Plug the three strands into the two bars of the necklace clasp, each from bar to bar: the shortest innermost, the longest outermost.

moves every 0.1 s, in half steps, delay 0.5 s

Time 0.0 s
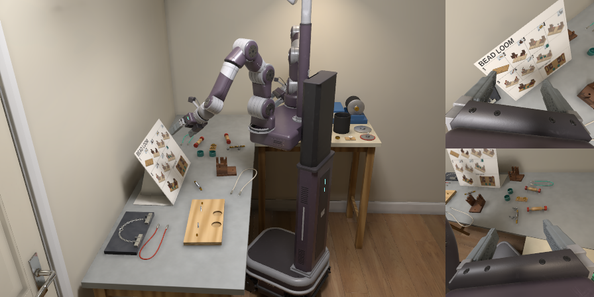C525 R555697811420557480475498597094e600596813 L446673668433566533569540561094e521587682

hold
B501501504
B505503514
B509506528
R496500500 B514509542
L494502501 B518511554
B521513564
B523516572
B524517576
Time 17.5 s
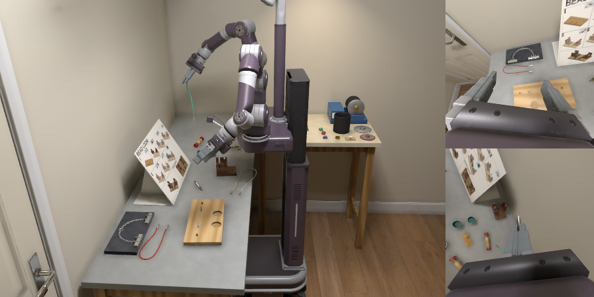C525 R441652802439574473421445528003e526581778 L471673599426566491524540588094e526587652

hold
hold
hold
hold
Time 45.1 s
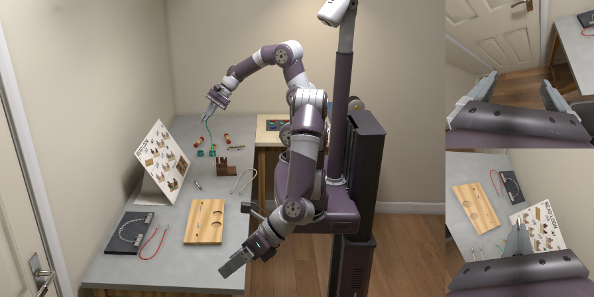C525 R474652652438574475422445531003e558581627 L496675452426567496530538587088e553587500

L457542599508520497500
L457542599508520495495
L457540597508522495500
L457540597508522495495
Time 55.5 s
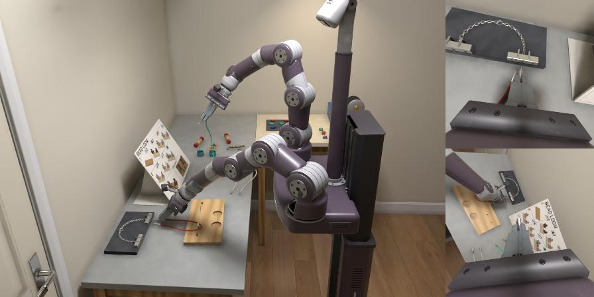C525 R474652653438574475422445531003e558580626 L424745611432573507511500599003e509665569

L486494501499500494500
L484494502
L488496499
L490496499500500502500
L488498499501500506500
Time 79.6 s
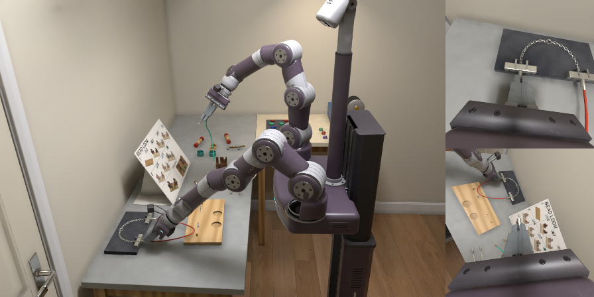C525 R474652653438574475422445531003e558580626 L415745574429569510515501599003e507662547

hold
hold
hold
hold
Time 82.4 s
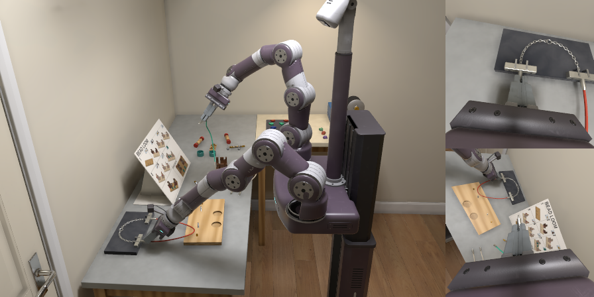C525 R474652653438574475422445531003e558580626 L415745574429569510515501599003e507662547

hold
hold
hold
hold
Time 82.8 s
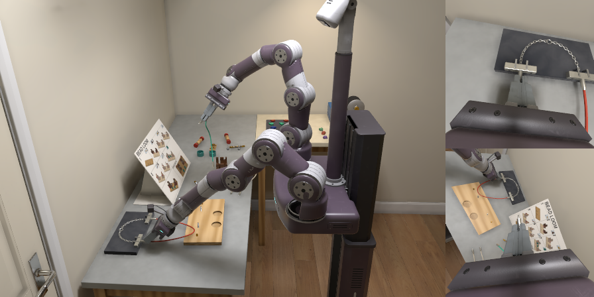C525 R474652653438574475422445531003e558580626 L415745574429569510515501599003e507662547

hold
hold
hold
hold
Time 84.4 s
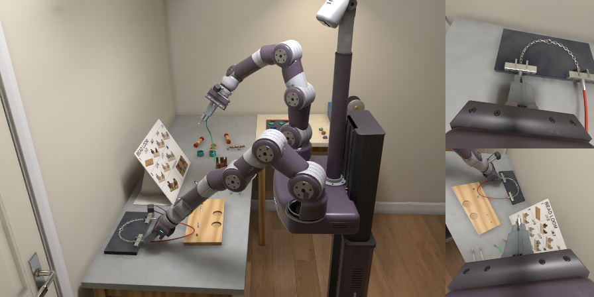C525 R474652653438574475422445531003e558580626 L415745574429569510515501599003e507662547

R463508447491512495500 L503456494
R456508438491514495500 L516438478499498494503
R449508427489516495500 L528434457497494488507
R440508417489516495500 L536436432495490486500
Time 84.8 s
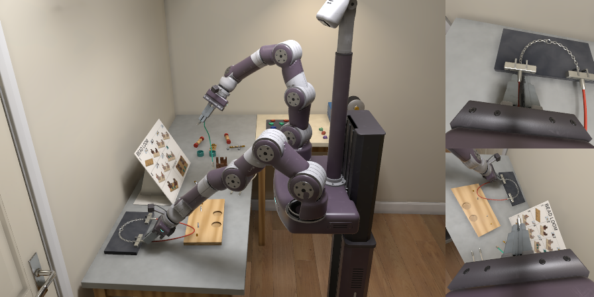C525 R471652649438575475422446531003e557580626 L415744574429570510514501599013e507661547

R435510412487516495500 L542444414495486486505
R431510410487516495500 L541450404495484488500
R431510410487518495500 L536448400497482490504
R431510412488518497500 L533446400497482494500
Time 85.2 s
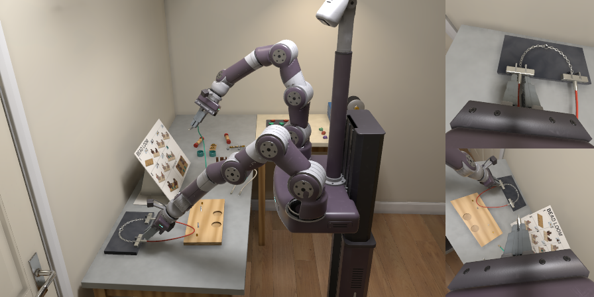C525 R461655637440576477423451541003e552580625 L416735571430571509514501599020e507647545

R429512414486518497500 L533446400498480498505
R428518421486516497500 L533446402498480496500
R426524425486516497500 L533446402499478492504
R429534431486518499500 L531448405499478490500
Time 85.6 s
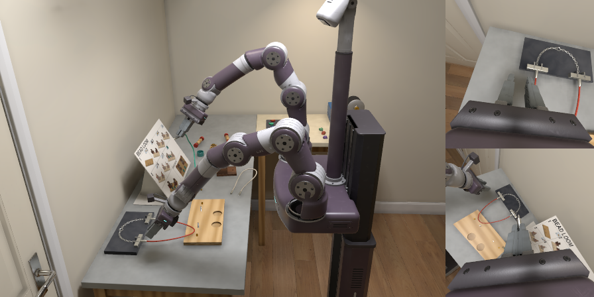C525 R447657620441577477426459554003e541582622 L424724554436577501504503600029e510630538

R432542438486520499500 L529452409497480492500
R442552445486518499500 L525460425497484492500
R451558454486518501500 L519470446499488494500
R464568463486518501500 L511484473500492496500
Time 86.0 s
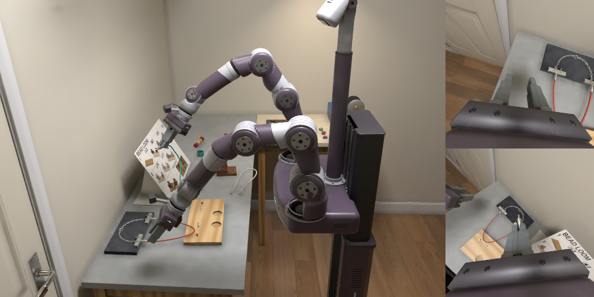C525 R432661603441578478432467566003e527588617 L430712534438578492491504600038e515617530

R475574468488516501500 L507494489498496498503
R487578473488516501500
R500578476488514501500 L502498502
R512576483488514501500
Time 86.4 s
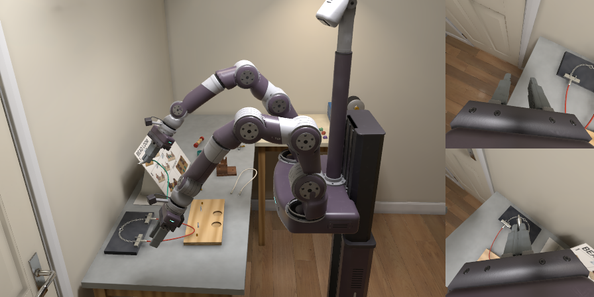C525 R418671590439577478441475577003e514598611 L435703517444581484479505598038e516606525

R521576488490516501500
R525578490490520501500
R527582489490526503500
R525584492492536505500
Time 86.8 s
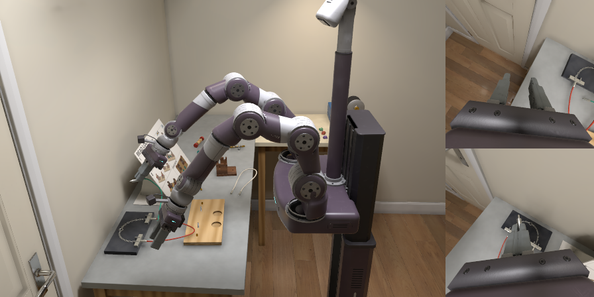C525 R413687583437574479451482585003e507607606 L436702514445582482477506597041e516605525

R524584496494544505500
R520584500498548502500
R516582502502546498500
R512578503505536491500
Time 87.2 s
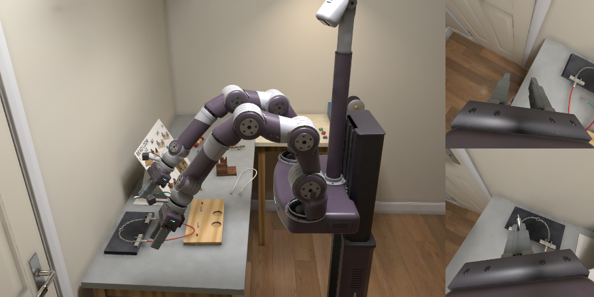C525 R416703580433572481462489592003e509621603 L436702514445582482477506597041e516605525

R508574501504524483500
R506570501504514480500
R504564502504510478500
R504556504502508480500
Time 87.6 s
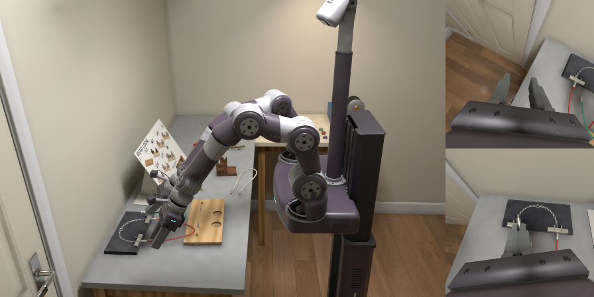C525 R420721579429570500492491599003e506632594 L436702514445582482477506597041e516605525

R504548504500508482500
R504530502
R502510502500502496500
hold
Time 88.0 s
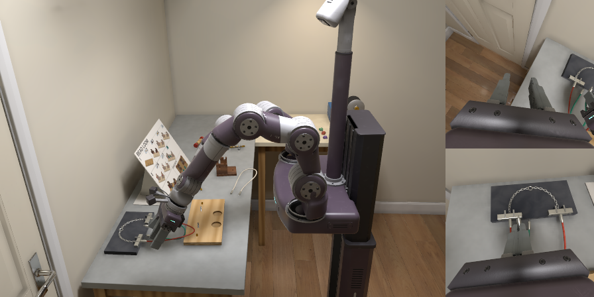C525 R421735579437577513507488599003e501639590 L436702514445582482477506597041e516605525

R502498502
hold
hold
hold
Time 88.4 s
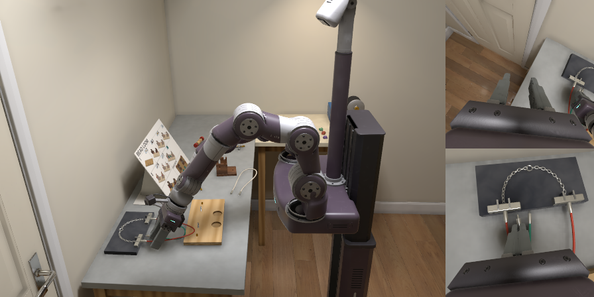C525 R421745579448584517510486599003e496647588 L436702514445582482477506597041e516605525

hold
R504496504
L502496504
hold
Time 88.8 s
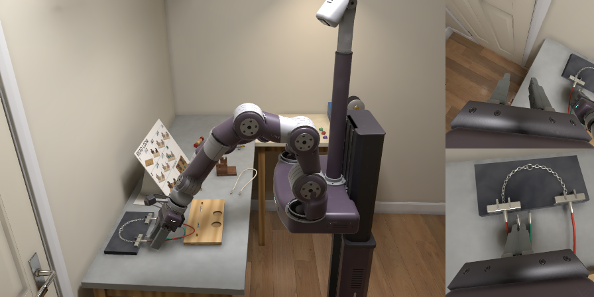C525 R421745579448584517510486599003e496647588 L436702514445582482477506597041e516605525

hold
hold
R502498502
hold
hold
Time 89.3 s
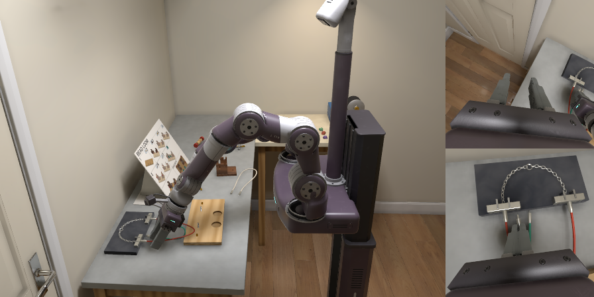C525 R421745579448584517510486599003e496647588 L436702514445582482477506597041e516605525

hold
hold
R496498500500500496500
R492500501499500492500
R492502499499500490500
R494500499499500492500
R498498498499500494500
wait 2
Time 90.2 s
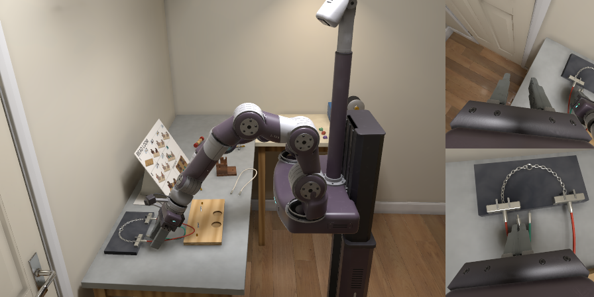C525 R420745579450585517510486599003e495648588 L436702514445582482477506597041e516605525

R502498502
hold
hold
hold
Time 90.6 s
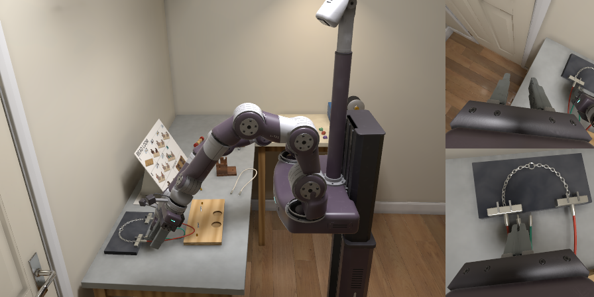C525 R419745579454587517509486599003e494649588 L436702514445582482477506597041e516605525

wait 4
R500496502500502500500
R498496502
R494498503
R492498503500500504500
R488498503501500510500
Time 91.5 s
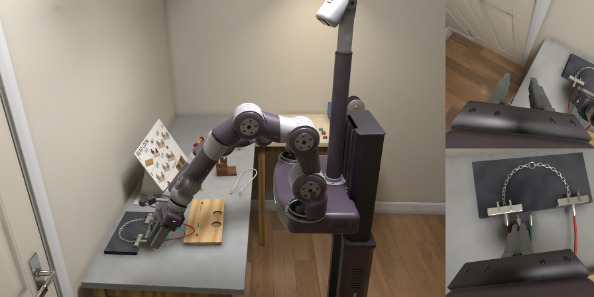C525 R418745579454587517509486599003e494649588 L436702514445582482477506597041e516605525

R486496503502500518500
R484494504503500526500
R480492502503498530500
R476492500501498528500
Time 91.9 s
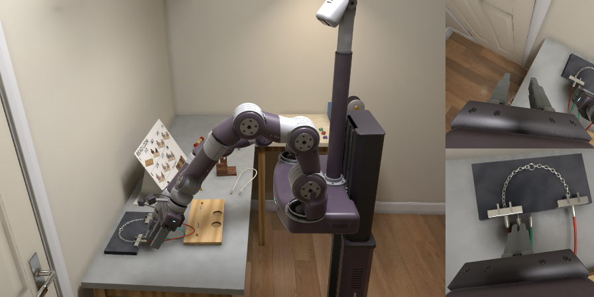C525 R417745579454587518510486598003e494651588 L436702514445582482477506597041e516605525

R474494499500500520500
R468492501499500514500
R468492501
R470490501
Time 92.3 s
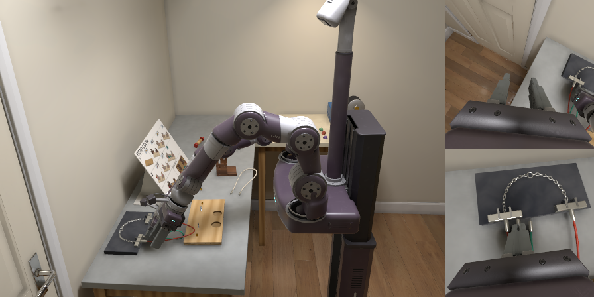C525 R415745579442579519512485598003e495652588 L436702514445582482477506597041e516605525

R480492502
R492494501
R502496502
R508498501
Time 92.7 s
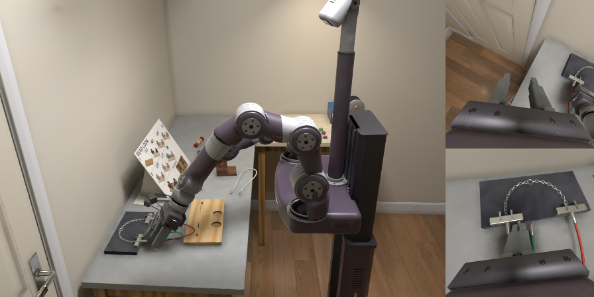C525 R415745579437575519514486598003e496654587 L437702514445582482477506597041e516605525

R506496501
hold
hold
hold
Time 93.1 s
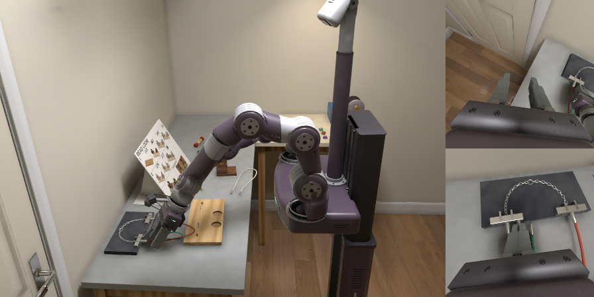C525 R415745579436575519513486598003e496653587 L436702514445582482477506597041e516605525

R502496500500500500510
hold
hold
hold
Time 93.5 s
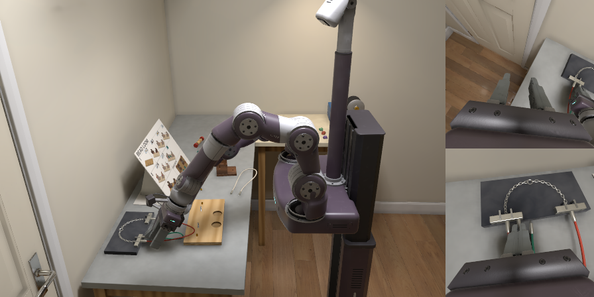C525 R416745579435574519513487598003e497652587 L436702514445582482477506597041e516605525

hold
hold
R502494502
R504482502
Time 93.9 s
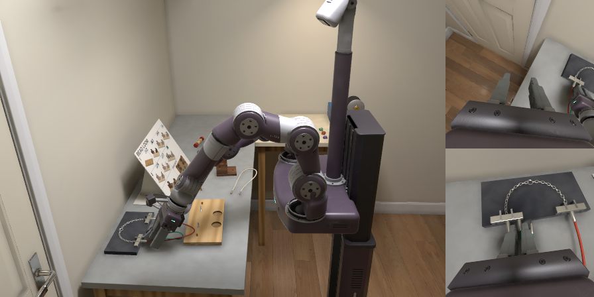C525 R416745579435574519513487598013e497652587 L436702514445582482477506597041e516605525

R510470503
R523462510494504503500
R534462517488508503504
R533482527484510504500
R525508534482512506500 L502498502
R511524527486508503500
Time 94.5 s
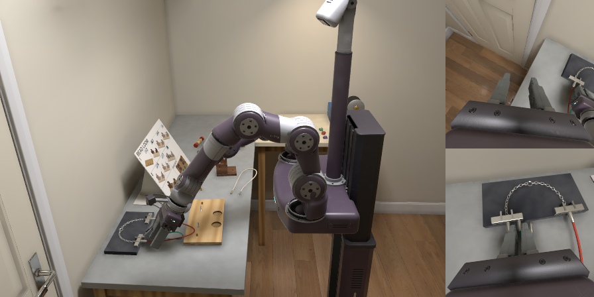C525 R416742579435574519513487598013e498649587 L436702514445582482477506597041e516605525

R499524514
R496514504
hold
hold
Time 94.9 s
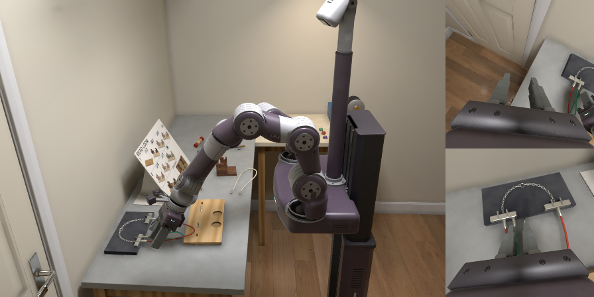C525 R422738583434573516520497598017e502643591 L436702514445582482477506597041e516605525

hold
hold
hold
hold
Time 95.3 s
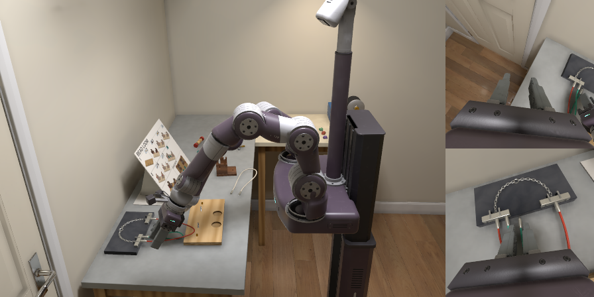C525 R422742585434574515521500598017e501646592 L436702514445582482477506597041e516605525

R494512505
R486526505
R484532506
R488530505500500502500
R494522505
R500512502
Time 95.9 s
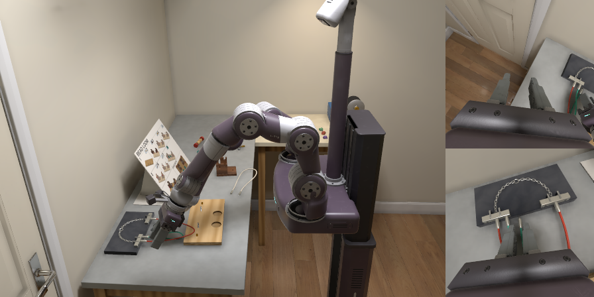C525 R422742585434574515521500598017e501647592 L436702514445582482477506597041e516605525

R502504500
R504504500
hold
hold
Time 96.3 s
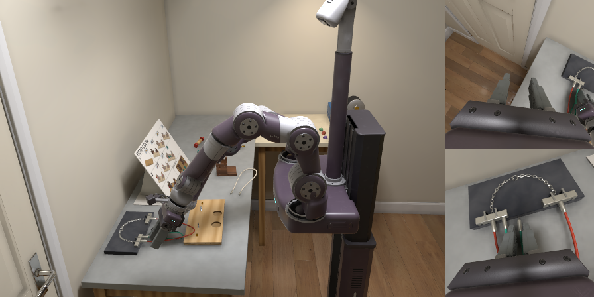C525 R419748586434574515521500598017e499652593 L436702514445582482477506597041e516605525

R504504502500500498483
hold
R504504502
R502504504500500500500
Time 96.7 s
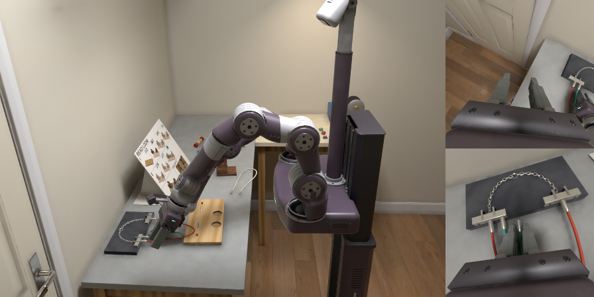C525 R418750586433573515521500598017e499655593 L436702515445582482477506597041e516605525

hold
hold
hold
R502484504
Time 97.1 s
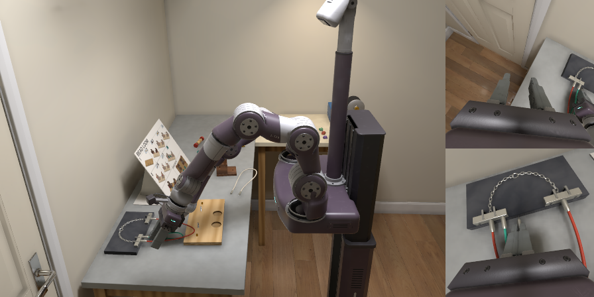C525 R418750586433573515521500598003e499655593 L436702514445582482477506597041e516605525

R505464510
R511448533500494500500
R522452560500488500500
R528472578498484500500
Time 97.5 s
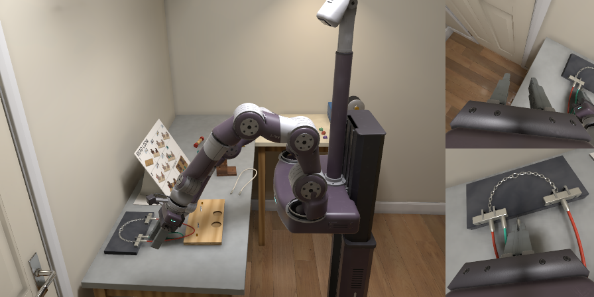C525 R418750586433573515521500598003e499655593 L436702514445582482477506597041e516605525

R526496580498486498500
R514518557500490498500
R499526528
R497520508
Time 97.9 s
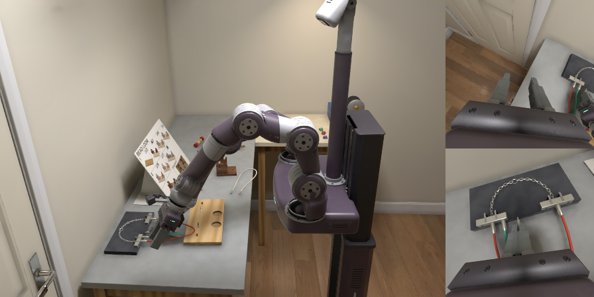C525 R420743590433573513518500598003e502646598 L435702514445582482477506597041e516605525

hold
hold
hold
hold
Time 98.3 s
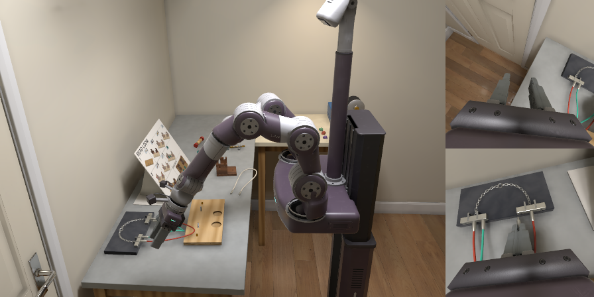C525 R423743603433574507510500600003e505648607 L436702515445582482477506597041e516605525

hold
hold
hold
hold
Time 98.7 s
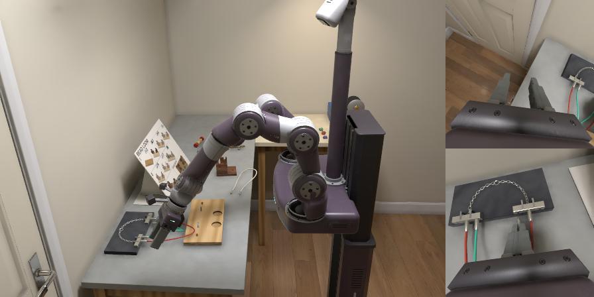C525 R423745604433574507510500600003e505649607 L436702514445582482477506597041e516605525

hold
hold
R496498502501504506500
R492500503501508510500
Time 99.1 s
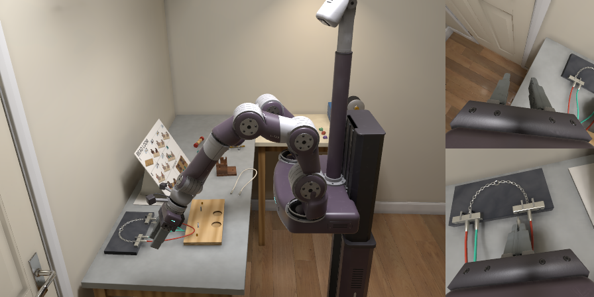C525 R423745604433574507510500600003e505649607 L436702515445582482477506597041e516605525

R490500503501506510500
R490498501
R490496501
R488498503500500502500
R482496504501500506500
R476494502501500510500
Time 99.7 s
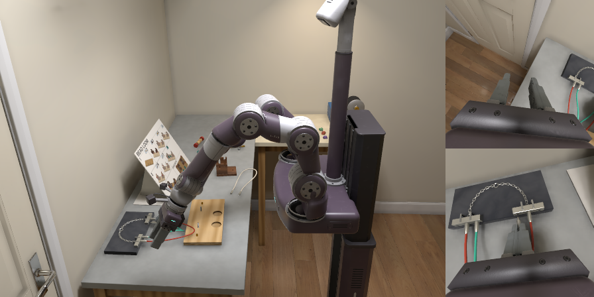C525 R422745604431571509512500599003e505650607 L436702515445582482477506597041e516605525

R466492501501500510500
R458490502501500510500
R466490503
hold
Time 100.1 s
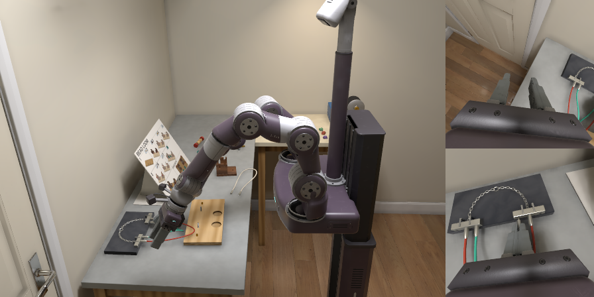C525 R420746604429570510513500599003e505652607 L436702515445582482477506597041e516605525

R478492502
R488494501
R500496500e508500499
R508498499
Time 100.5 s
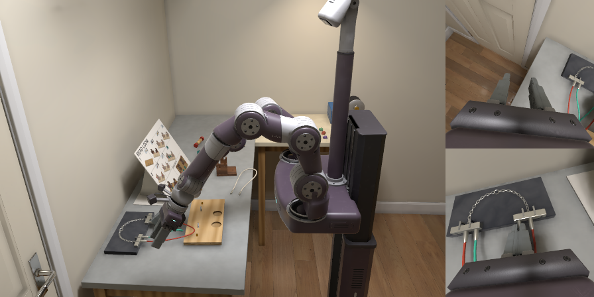C525 R418745604427568510513500599003e504654607 L437702514445582482477506597041e516605525

R506498499
hold
R504496500
hold
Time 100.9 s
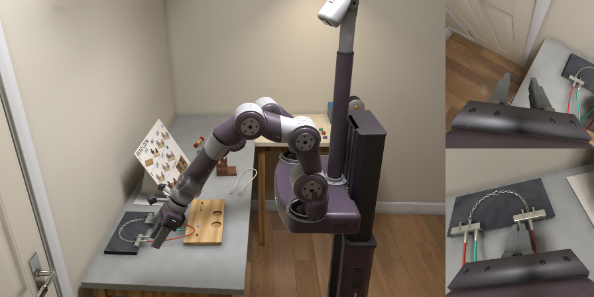C525 R418745604426567510514500599003e505654607 L436702515445582482477506597041e515605525

R504498500500500500510
hold
hold
R502496502
